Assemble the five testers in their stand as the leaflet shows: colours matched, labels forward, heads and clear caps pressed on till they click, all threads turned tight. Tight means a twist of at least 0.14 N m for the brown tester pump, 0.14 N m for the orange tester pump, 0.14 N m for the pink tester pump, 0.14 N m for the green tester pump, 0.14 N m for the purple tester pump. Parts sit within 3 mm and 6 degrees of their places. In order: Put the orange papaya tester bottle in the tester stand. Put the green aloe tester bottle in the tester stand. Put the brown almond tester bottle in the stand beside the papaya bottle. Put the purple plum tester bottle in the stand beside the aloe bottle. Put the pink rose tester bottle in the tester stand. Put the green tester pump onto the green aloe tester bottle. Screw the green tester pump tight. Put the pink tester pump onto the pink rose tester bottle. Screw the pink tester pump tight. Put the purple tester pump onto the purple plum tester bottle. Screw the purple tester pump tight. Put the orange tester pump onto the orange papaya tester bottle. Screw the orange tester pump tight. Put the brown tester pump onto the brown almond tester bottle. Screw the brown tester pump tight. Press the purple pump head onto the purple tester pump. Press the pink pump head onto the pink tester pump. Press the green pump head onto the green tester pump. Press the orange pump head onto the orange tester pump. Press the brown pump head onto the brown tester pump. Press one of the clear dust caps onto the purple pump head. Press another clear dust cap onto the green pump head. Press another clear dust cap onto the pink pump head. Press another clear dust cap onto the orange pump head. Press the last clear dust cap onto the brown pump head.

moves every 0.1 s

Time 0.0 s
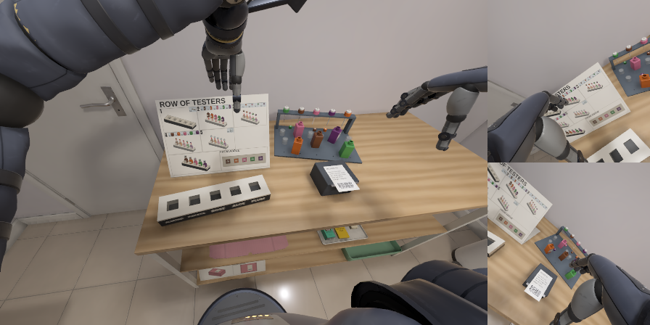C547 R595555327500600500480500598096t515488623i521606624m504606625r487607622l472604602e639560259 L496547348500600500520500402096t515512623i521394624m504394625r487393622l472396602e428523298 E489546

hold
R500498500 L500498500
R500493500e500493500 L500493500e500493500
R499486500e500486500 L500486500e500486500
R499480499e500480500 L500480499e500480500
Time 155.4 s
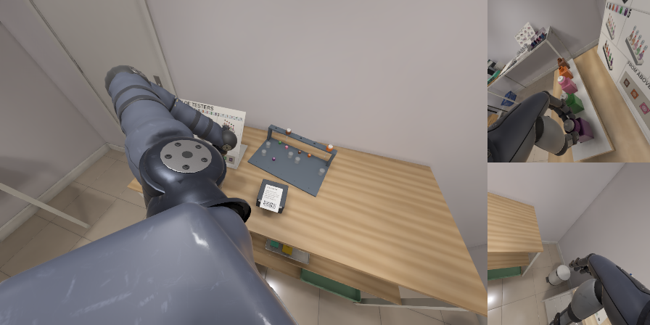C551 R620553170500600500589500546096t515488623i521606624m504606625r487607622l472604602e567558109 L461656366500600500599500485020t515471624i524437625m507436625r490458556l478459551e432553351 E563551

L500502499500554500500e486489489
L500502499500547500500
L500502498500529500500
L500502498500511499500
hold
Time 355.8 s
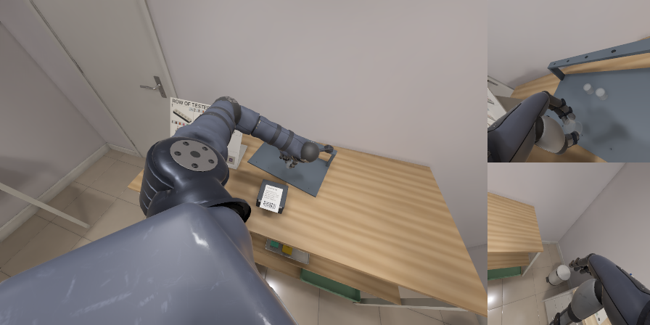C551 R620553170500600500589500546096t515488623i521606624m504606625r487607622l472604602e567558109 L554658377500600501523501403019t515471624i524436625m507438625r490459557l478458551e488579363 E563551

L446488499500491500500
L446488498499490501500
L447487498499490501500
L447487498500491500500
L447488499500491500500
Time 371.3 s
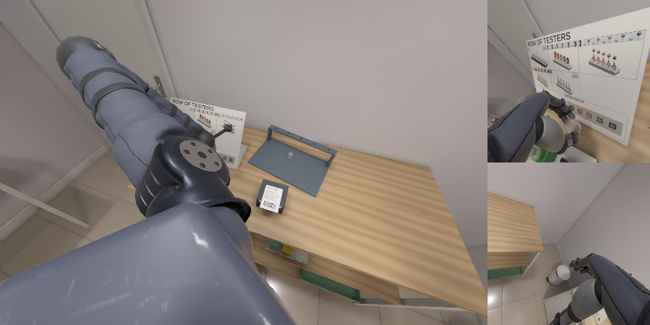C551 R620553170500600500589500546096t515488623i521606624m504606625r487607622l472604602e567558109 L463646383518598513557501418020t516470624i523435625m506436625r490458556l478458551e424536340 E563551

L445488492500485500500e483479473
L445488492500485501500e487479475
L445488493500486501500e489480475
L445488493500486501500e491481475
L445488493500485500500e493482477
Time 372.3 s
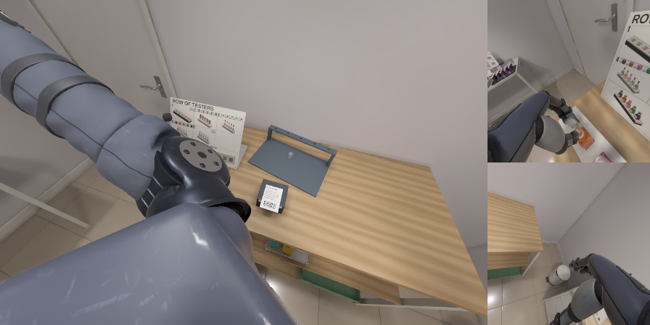C551 R620553170500600500589500546096t515488623i521606624m504606625r487607622l472604602e567558109 L409640375509598520589501455020t516470624i523435625m506436625r490458556l478458551e414523320 E563551

L500517501
hold
hold
hold
hold
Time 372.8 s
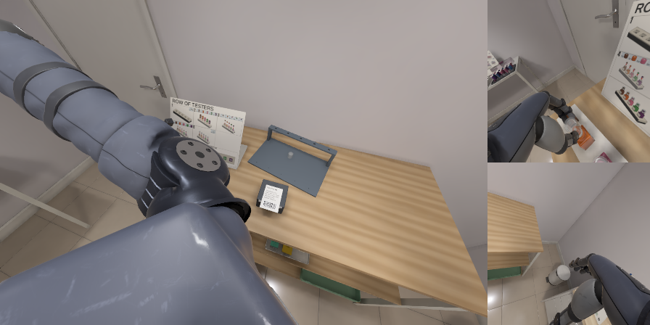C551 R620553170500600500589500546096t515488623i521606624m504606625r487607622l472604602e567558109 L408644375508598520589502455020t516470624i523435625m506436625r490458556l478458551e413527322 E563551

hold
L500504501499499501500
L500507500498499502500
L500510500
L500510500
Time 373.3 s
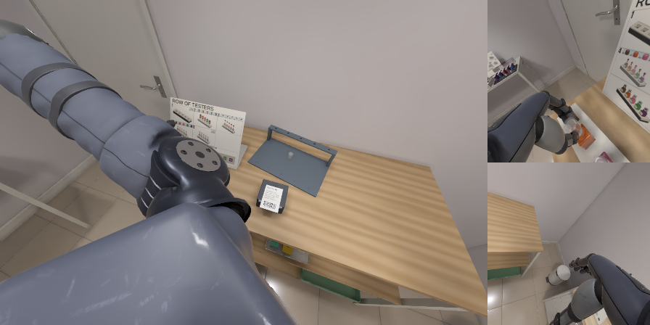C551 R620553170500600500589500546096t515488623i521606624m504606625r487607622l472604602e567558109 L408646375506598519590503456020t516470624i523435625m506436625r490458556l478458551e414529324 E563551

L500509499
L500508499
L500507500
L500507500
L500507500
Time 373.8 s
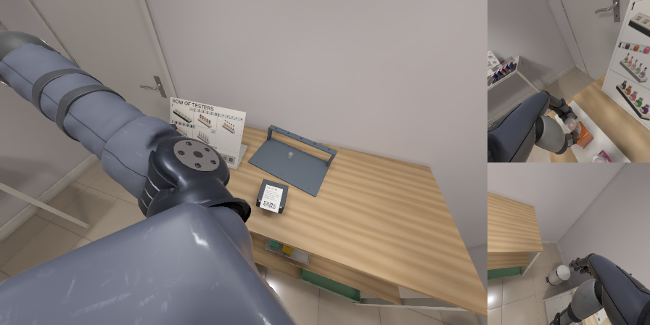C551 R620553170500600500589500546096t515488623i521606624m504606625r487607622l472604602e567558109 L408650375506598519590503456020t516470624i523435625m506436625r490458556l478458551e414532326 E563551

L500508500
L500508500
hold
L500503501
L501500501
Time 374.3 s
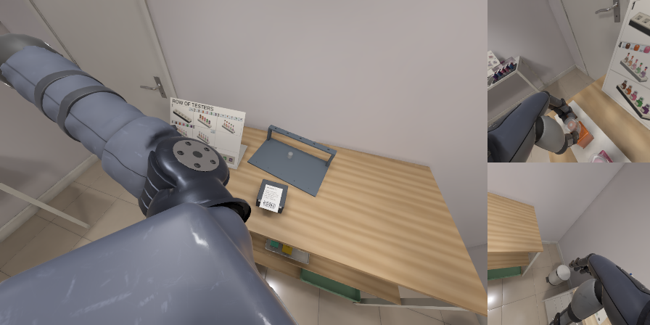C551 R620554170500600500589500546096t515488623i521606624m504606625r487607622l472604602e566558109 L408651376506598519590503456020t516470624i523435625m507436625r490458556l478458551e414533327 E563551

L501498500
L500496500
L500496500
hold
hold
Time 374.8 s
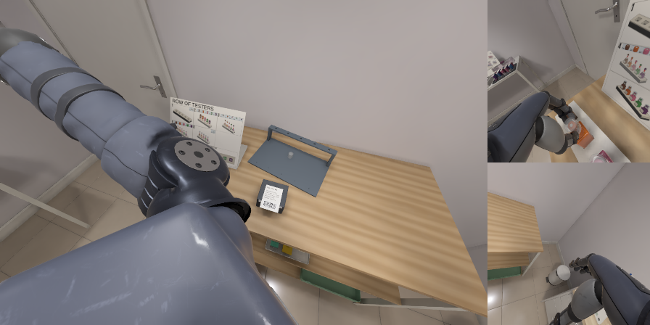C551 R620553170500600500589500546096t515488623i521606624m504606625r487607622l472604602e567558109 L409649375506598518590503456020t515470624i523435625m507436625r490458556l478458551e414531326 E563551

hold
hold
L500503500t500481494i500510497r500499500
L500505500
hold
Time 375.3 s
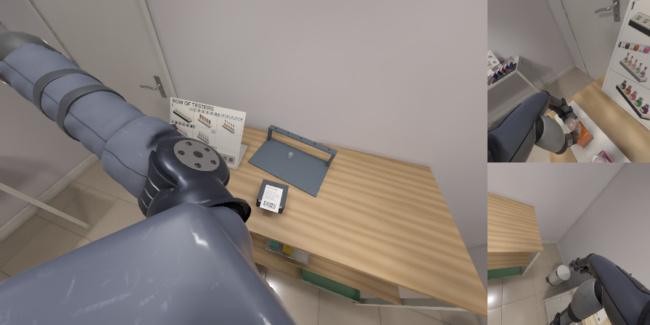C551 R620553170500600500589500546096t515488623i521606624m504606625r487607622l472604602e567558109 L409651375506598519590503456019t515470624i525435625m507436625r490457556l478458551e414532326 E563551

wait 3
L500501500
Lt500486496i498506498m499508497
Lt500495499i499502499m500503499
L500500500t500501500i500499500m500499500
Lt500502500i501498500m500498500
L500497500t500503500i501497500m500497500
L500487500t500504500i500496500m500496500
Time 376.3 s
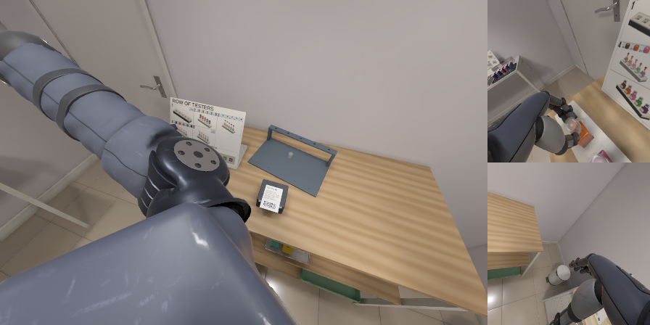C551 R620553170500600500589500546096t515488623i521606624m504606625r487607622l472604602e567558109 L409650375506598518590503456025t516473625i526433625m506434626r490457556l478458551e414532326 E563551

L503477500t500508500i499492500m500491500r500501502l500502504
L517473501i498494500m500493500r500502506l500501503
L534477502r500501504l501502506e505486498
L547490503
L553502504r500502503l500500503
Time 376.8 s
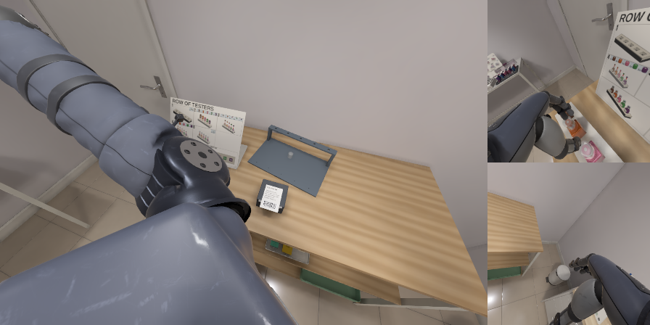C551 R620553170500600500589500546096t515488623i521606624m504606625r487607622l472604602e567558109 L421639376506598519590503456040t515480625i524426625m506426626r490459561l478461556e416524325 E563551

L555509505r500502504l500500502
L555510505
L555509504e513527528
L555508504r500499501l501500501e517529529
L556508504500501500500r500499501l501500501e519528529
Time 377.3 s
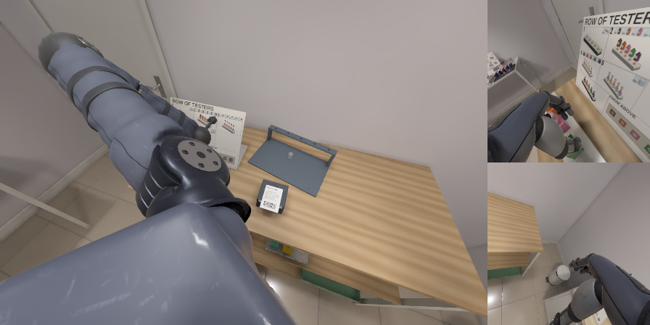C551 R620553170500600500589500546096t515488623i521606624m504606625r487607622l472604602e567558109 L447644378506598519590503456040t515481625i524426625m506426626r490461565l478461558e423537340 E563551

L556508505500502500500r500499501e524529529
L555508507500504500500e526528527
L554509509500505500500e528528525
L554508510500506499500
L554508510500508499500
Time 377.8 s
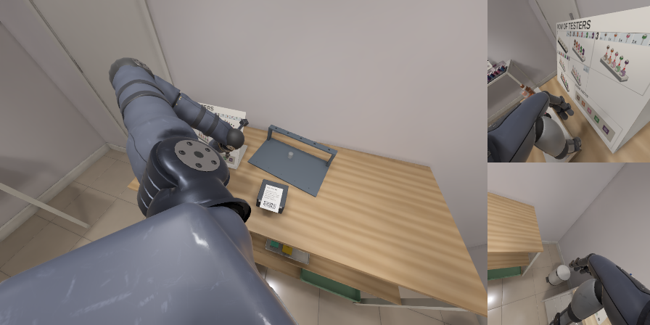C551 R620553170500600500589500546096t515488623i521606624m504606625r487607622l472604602e567558109 L479648382507598518586503449040t515481625i524426625m506426626r490460566l479461559e437551354 E563551

L554507511500509499500
L553507512500511500500
L552507514500512500500
L552507515500513499500
L553506516501514499500
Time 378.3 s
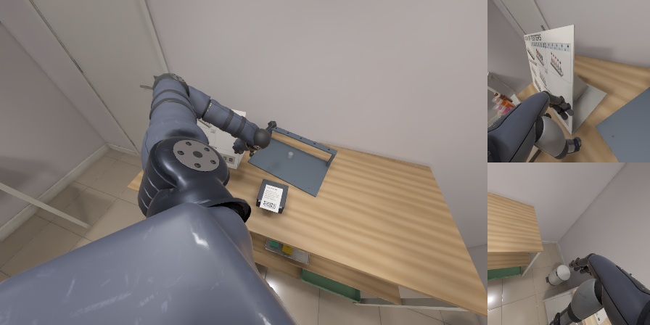C551 R620553170500600500589500546096t515488623i521606624m504606625r487607622l472604602e567558109 L508652389511598515574502433040t515481625i524426625m506426626r490460566l479461559e454563362 E563551

L553506516501515499500e533512508
L552506516500515499500e532511506
L552506517500515499500e531512504
L551507516500515499500e533512503
L552506516500515499500e532512501
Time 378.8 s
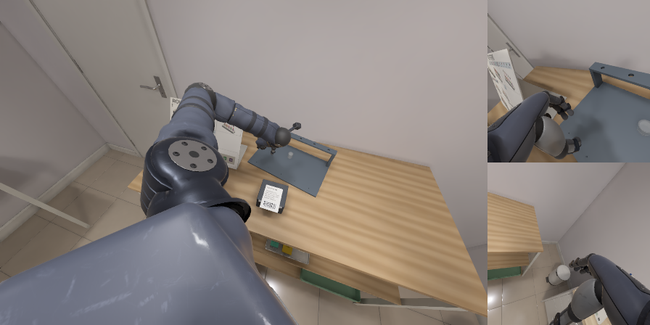C551 R620553170500600500589500546096t515488623i521606624m504606625r487607622l472604602e567558109 L536656398516598511553501415040t515481625i524426625m506426626r490460566l479461559e472570365 E563551

L552506516500515499500e535511500
L551509515500515499500e535511498
L549514515500513499500
L543520513500511499500
L528525509500507499500
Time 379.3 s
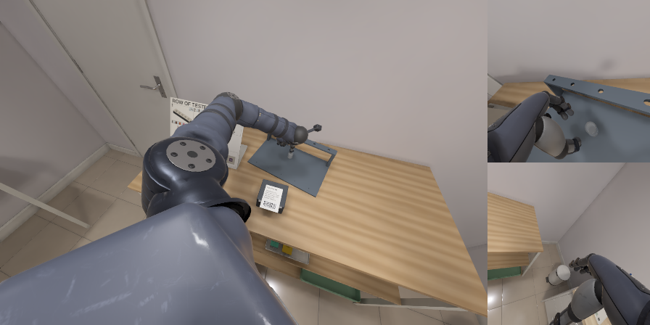C551 R620553170500600500589500546096t515488623i521606624m504606625r487607622l472604602e567558109 L560661405519598506533500405040t515481625i524426625m506426626r490460566l479461559e491577363 E563551

L512524504
L502516501
hold
hold
hold
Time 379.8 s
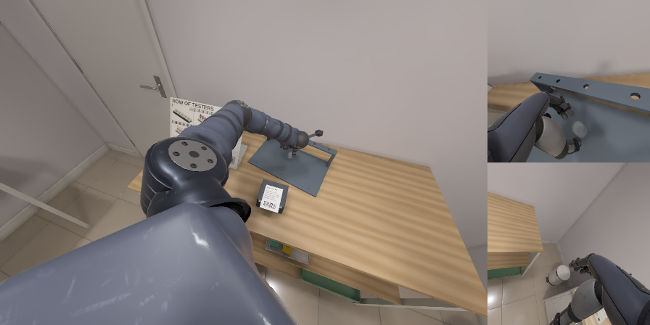C551 R620553170500600500589500546096t515488623i521606624m504606625r487607622l472604602e567558109 L566669407520598506528500404040t515481625i524426625m506426626r490460566l479461559e496581361 E563551

L501508501
L503515501
L504518501
L503516501
L502510500
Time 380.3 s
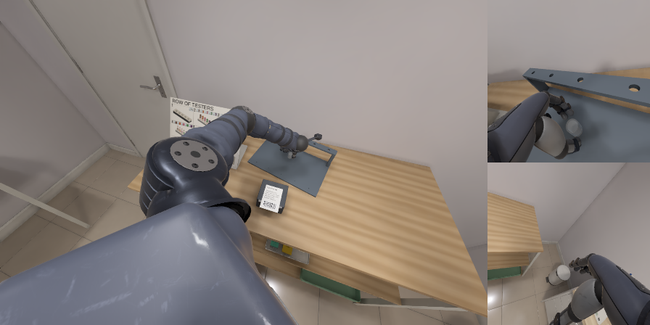C551 R620553170500600500589500546096t515488623i521606624m504606625r487607622l472604602e567558109 L567675407520598506528500404040t515481625i524426625m506426626r490460566l479461559e500585359 E563551

hold
hold
hold
Lt500494500i500505500m500506500
hold
hold
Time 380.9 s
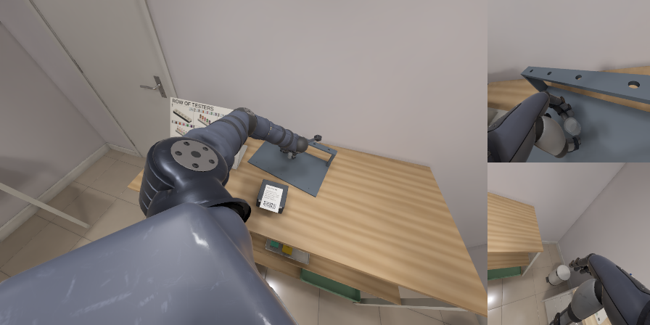C551 R620553170500600500589500546096t515488623i521606624m504606625r487607622l472604602e567558109 L567676407520598506529500404032t516477625i524429625m506430626r490460566l479461559e501586358 E563551

L500500500t499495500i500505500m500506500
Lt499496500m500506500
Lt500495500i500505500m500506500
Lt500495500i500505500m500506500
Lt500500499i500505500m500501499
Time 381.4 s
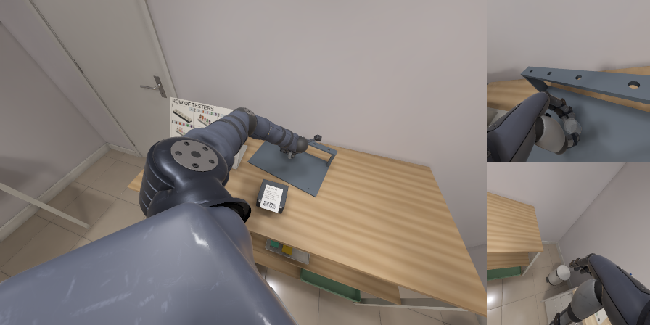C551 R620553170500600500589500546096t515488623i521606624m504606625r487607622l472604602e567558109 L567676408520598506529500404022t515473625i524436626m506436626r490460566l479461559e501586358 E563551

Lt500495499i499501500m500503499
Lt501487496i499504498m500506497r500500498l500500499
Lt502479494i499506497m499509496r500500497l500500497
Lt501484496i499506498m499508497l501500497
L498494500r500500497
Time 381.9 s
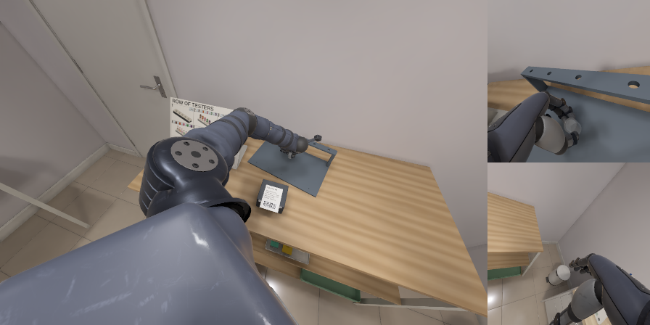C551 R620553170500600500589500546096t515488623i521606624m504606625r487607622l472604602e567558109 L567676407520598506529500404020t515471624i524436625m506437626r490460563l479461557e501586358 E563551

L496483499m500508497r500500497l501499498
L489470498t501486496l500500498
L480461495500498500500i499507498r500500497l500500498
L468462492500496500500t501485496l500500498
L458471489500495500500t501483495i499508498m500509496r500499497l500499498
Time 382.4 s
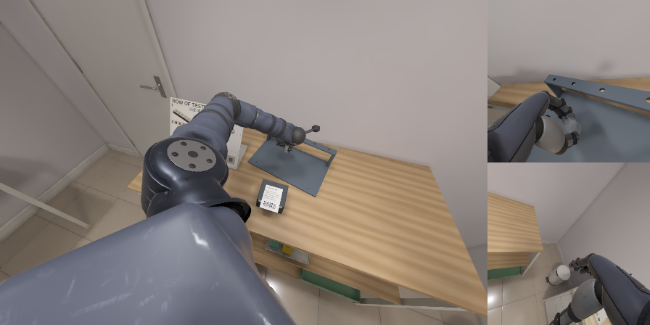C551 R620553170500600500589500546096t515488623i521606624m504606625r487607622l472604602e567558109 L559661405520598507531500405020t515471624i524436625m506437626r490460559l479460554e488576364 E563551

L451481488500494500500t501481494i499509498m500510496l500499498
L448488487499493500500t501480493i499509497m500511495r500499498l500499498
L447493486499493501500r500499498
L446494486500493501500t501480494l500499499
L446494486500492500500
